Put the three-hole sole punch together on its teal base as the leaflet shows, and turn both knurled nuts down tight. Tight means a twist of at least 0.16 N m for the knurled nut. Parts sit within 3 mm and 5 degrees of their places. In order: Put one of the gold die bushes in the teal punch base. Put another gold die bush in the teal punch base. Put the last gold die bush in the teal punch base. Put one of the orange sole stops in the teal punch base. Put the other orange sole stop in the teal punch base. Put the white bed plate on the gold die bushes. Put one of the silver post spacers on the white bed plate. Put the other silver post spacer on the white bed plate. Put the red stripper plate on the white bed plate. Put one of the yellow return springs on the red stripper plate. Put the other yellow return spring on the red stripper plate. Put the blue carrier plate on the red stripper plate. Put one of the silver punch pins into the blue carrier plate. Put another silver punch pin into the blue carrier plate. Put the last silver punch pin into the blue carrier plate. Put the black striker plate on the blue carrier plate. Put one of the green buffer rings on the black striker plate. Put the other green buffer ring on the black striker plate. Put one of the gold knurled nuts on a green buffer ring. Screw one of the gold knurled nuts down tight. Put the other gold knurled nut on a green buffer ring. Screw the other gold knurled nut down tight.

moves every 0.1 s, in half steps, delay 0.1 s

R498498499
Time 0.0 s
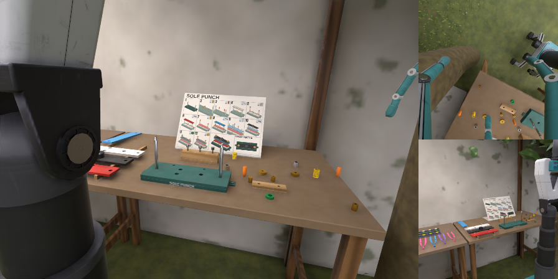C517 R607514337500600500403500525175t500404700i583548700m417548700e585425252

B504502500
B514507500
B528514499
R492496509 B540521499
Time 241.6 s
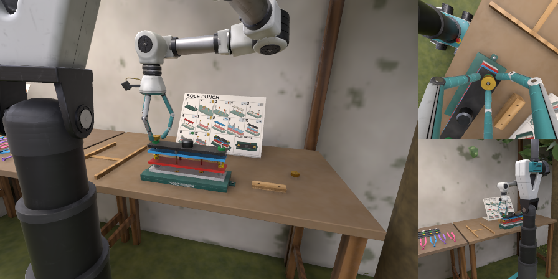C517 R457551424501600501510499600036t500475699i521513700m479512700e543467411

R498498499498394499500i495497500m505497500
R499498497500432500500t500505500i495497500m505497500
Rt500501500i498498499m503499499
R498498496t500506498i491494496m511496496
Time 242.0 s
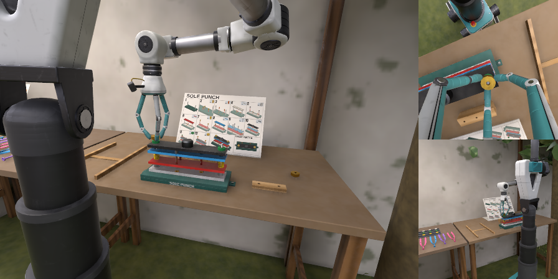C517 R457551424500600500453500588028t500480700i517511700m482509700e543464412

R497498498500502500500t500512496i484489493m518493493
R497498498500528500500t500510497i486490495m516494495e504496498
R497496498500558500500
R497496498500596500500m515495495
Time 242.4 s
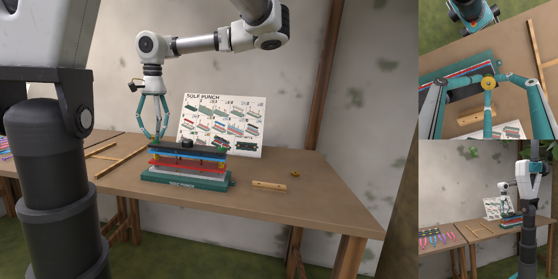C517 R457551424500600500464500593025t500481699i517510700m483509699e543464412

R495496497500624500500t500510497i484490494m516493494
R495498497500642500500t500512496i481489493m518492493
R497496498502648501500t500513496i479488492m520490493
R497496498502650501500
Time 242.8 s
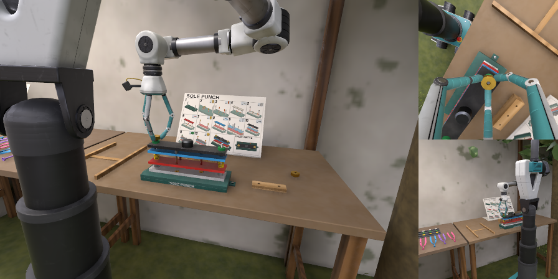C517 R457551424501600500527500596025t500481699i517510700m484509699e543467411

R497496498502650501500
R497496498502650501500i480488492
R496496500500650500500t500510497i483490494m517493494
R496496500500650500500t500509498i485491495m515494495
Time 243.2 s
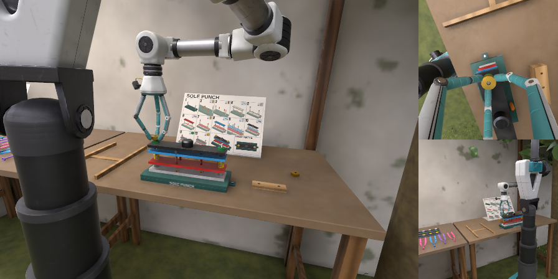C517 R457551424500600500591500542025t500481699i517510700m484509699e543472409

R496498500500650500500t500508497m514494495e504524486
R498498499501650498500t500510497i482490493m516492494
R498496499501650498500t500511496i480490492m517491493
R498496499501650498500t500513496i478489491m519490493
